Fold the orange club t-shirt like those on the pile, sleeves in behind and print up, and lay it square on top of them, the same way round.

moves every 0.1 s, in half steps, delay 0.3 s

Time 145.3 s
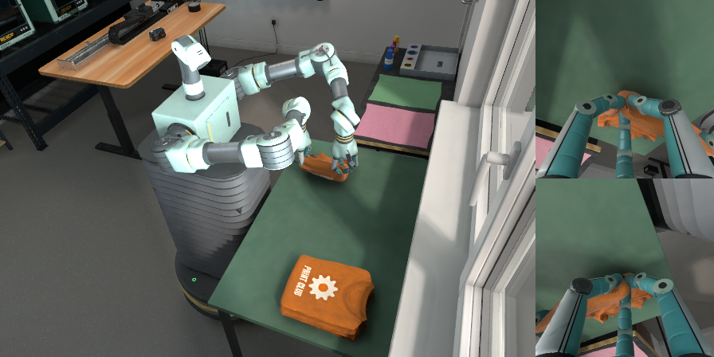C544 R509749535502600505488496599004t500489645i506503643m491506644e489677466 L548749518502600505420505440005t500513645i507497643m491495643e536672583

L498496500
hold
hold
hold
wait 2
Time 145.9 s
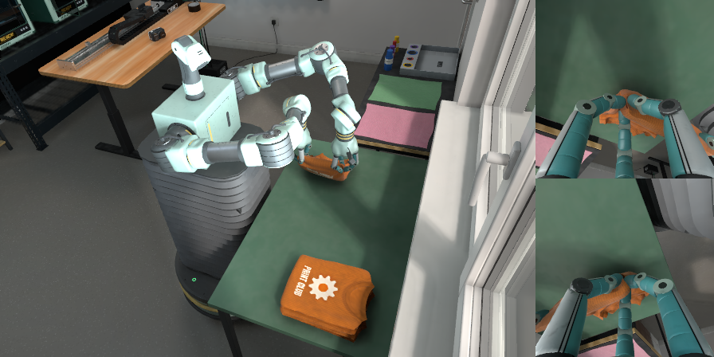C544 R510748535502600505488495599004t500489645i506503643m491506644e489677467 L548748519502600505420505440005t500513645i507497643m491495643e535671583

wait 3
R498492502 L498492502
R498486504 L500486504
R500480506 L500480506
R499476508 L499474508
R501470510 L501470510
R503464510 L503464510
R503460512 L503460512
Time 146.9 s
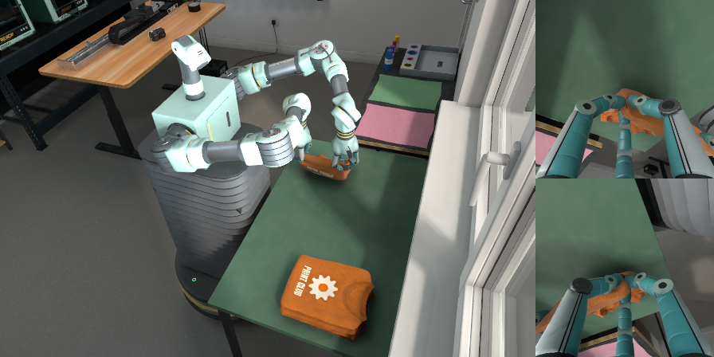C544 R510746536502600505488495599004t500489645i506503643m491506644e489676467 L548746519502600505420505440005t500513645i507497643m491495643e535670584

R503456512 L503456512
R503452512 L505452512
R505448512 L505448512
R505444510 L505444512
